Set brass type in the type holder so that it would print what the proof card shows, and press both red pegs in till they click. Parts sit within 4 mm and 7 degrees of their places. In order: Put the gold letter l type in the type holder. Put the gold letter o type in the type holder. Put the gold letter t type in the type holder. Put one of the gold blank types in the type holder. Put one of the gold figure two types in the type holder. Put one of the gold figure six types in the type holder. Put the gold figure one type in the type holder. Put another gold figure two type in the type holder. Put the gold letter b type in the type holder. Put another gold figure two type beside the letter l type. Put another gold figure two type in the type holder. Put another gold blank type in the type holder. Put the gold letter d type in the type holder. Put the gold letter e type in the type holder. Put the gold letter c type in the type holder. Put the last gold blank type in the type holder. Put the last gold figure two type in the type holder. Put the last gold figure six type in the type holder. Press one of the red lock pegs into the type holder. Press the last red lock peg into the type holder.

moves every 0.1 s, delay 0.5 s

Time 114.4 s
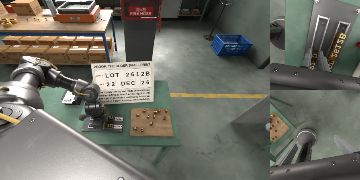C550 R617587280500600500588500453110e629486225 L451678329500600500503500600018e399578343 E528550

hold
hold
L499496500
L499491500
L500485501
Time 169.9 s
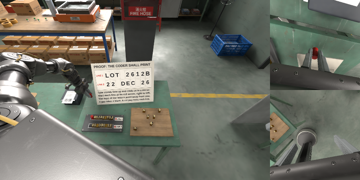C550 R617587280500600500588500453110e629486225 L416675388531595499503500600016e389570339 E528550

L506491442
L509493439
L513495439
L517498441
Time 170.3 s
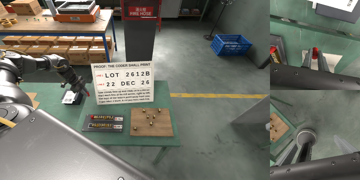C550 R616587280500600500588500453110e629486225 L414668383530595499503500600016e382564334 E528550

L520500443
L523503448
L524504455
L519506468
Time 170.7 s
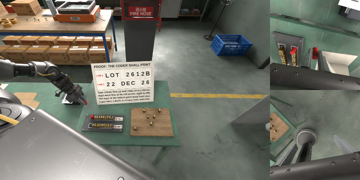C550 R617586280500600500588500453110e629486226 L417665362530595499503500600016e370558323 E528550

L513506481
L506504492
hold
L500500500
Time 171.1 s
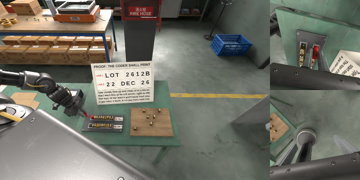C550 R617586280500600500588500453110e629486226 L424665339530595499503500600016e365555316 E528550

hold
hold
L499504500
L498509499
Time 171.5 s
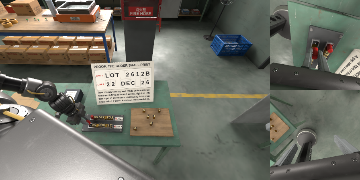C550 R616587280500600500588500453110e629486226 L430667330531595499503500600016e366557317 E528550

L498513499
L499514499
L501511500
L502508500
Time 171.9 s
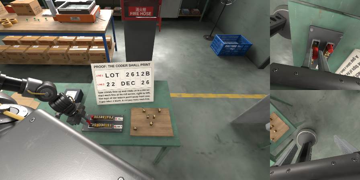C550 R617586280500600500588500453110e629486226 L430667330531595499503500600016e366557317 E528550

L502507500e504502506
L501508500
hold
hold
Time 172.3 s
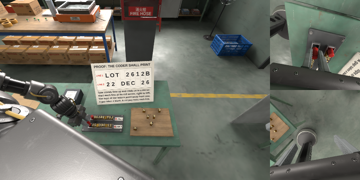C550 R617586280500600500588500453110e629486225 L429672329531595498503501600016e367559318 E528550

L500501500
hold
hold
L500504500
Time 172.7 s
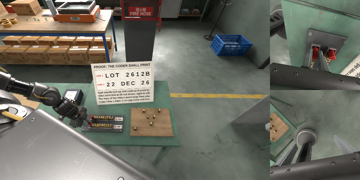C550 R617587280500600500588500453110e629486226 L430676330531595499503500600016e369561321 E528550

L500507500
L500508500
L500509500
L501509500
L501509500500500500500
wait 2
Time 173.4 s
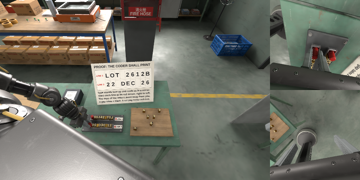C550 R616587280500600500588500453110e629486226 L430676330531595499503500600016e369562321 E528550

hold
hold
L500503500
L499499500
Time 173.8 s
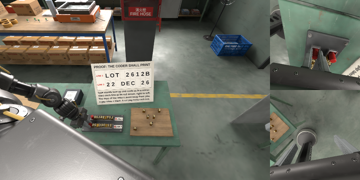C550 R616587280500600500588500453110e629487226 L430678330531595499503500600016e370563322 E528550

hold
hold
hold
L499498500500500500515
L499498500500500500509
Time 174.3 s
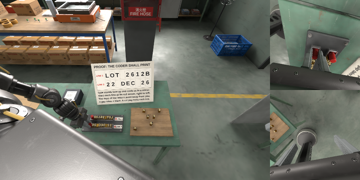C550 R616587280500600500588500453110e629486226 L430678330531595499503500600016e369562322 E528550

hold
hold
hold
hold
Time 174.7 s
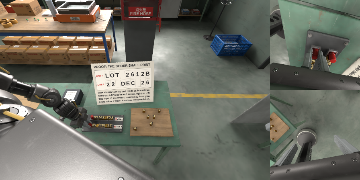C550 R616587280500600500588500453110e629486226 L430678330531595499503500600016e369562321 E528550

L500500500500500500504
L499495500
L497489500
L494482500
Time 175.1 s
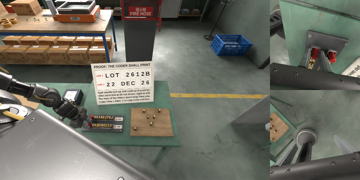C550 R617587280500600500588500453110e629486226 L429677330531595499503500600025e369562321 E528550

L493479500500500501500
L495478500500500503500
L499478501500500505540
L505469502500500509540
L511458504500500514540
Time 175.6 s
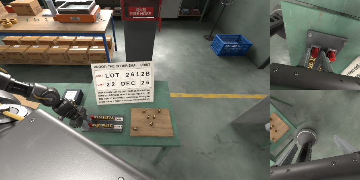C550 R616587280500600500588500453110e629486225 L429675329531595499503500600029e368561320 E528550

L519453508500500517532
L524457511500500517500
L522469511501500514500
L517481508501500510500e534504537
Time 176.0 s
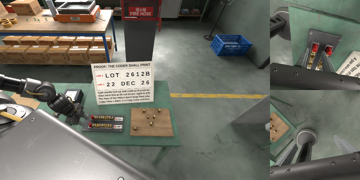C550 R617587280500600500588500453110e629486226 L427667330528596499503500600044e366556317 E528550

L508492504
hold
hold
L500500499
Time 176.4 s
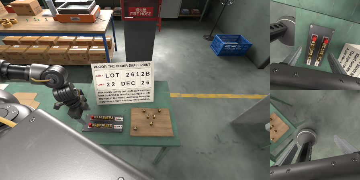C550 R617587280500600500588500453110e629486226 L433650332509600499503501600085e372557325 E528550

hold
hold
L501500500500500501500
L501500500
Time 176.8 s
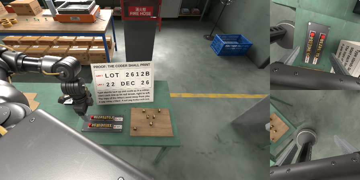C550 R616587280500600500588500453110e629486225 L437645334501600500502500600090e380557334 E528550

L501500500
hold
hold
hold
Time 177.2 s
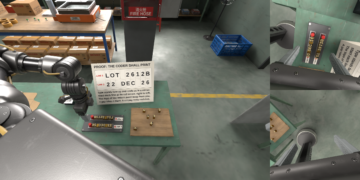C550 R617587280500600500588500453110e629486226 L438645334501600500503500600090e380558334 E528550

hold
hold
hold
hold
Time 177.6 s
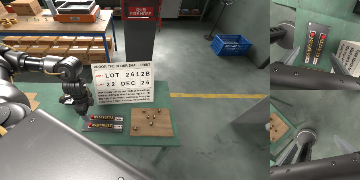C550 R617587280500600500588500453110e629486226 L438645334500600500503500600090e381558335 E528550

hold
hold
hold
hold
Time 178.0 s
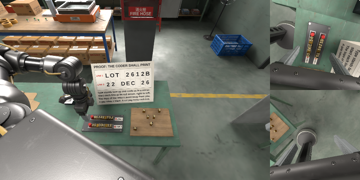C550 R616587280500600500588500453110e629486226 L438645334500600500503500600090e381558335 E528550

hold
hold
hold
hold
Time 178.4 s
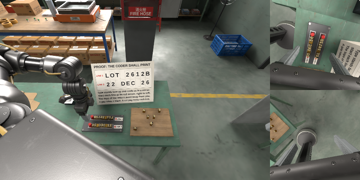C550 R617587280500600500588500453110e629486226 L438645334500600500503500600090e381558335 E528550

done
